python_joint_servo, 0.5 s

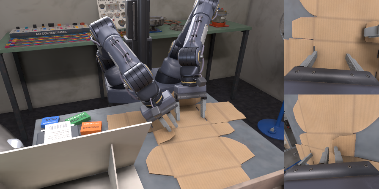R joints -7 55 1 52 10 71 5, 634 -52 37, 1 51 -86, -1 -86 -51, 16. L joints -20 42 3 85 -34 49 38, 563 51 17, 28 -2 -96, -5 -100 0, 90. Torso joints 381. Base. Camera 1225 -289 495, -86 20 -47, 23 97 -1
right.servo_j([-0.122, 0.967, 0.018, 0.910, 0.174, 1.232, 0.093])
right.gripper.move(0.016)
left.servo_j([-0.354, 0.736, 0.050, 1.486, -0.600, 0.860, 0.669])
left.gripper.move(0.090)
torso.move(0.381)
base.move(0.000, 0.000, 0.000)

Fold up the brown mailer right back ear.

right.servo_j([-0.138, 0.981, -0.001, 0.894, 0.153, 1.242, 0.108])
left.servo_j([-0.337, 0.764, 0.051, 1.499, -0.599, 0.836, 0.654])
torso.move(0.379)
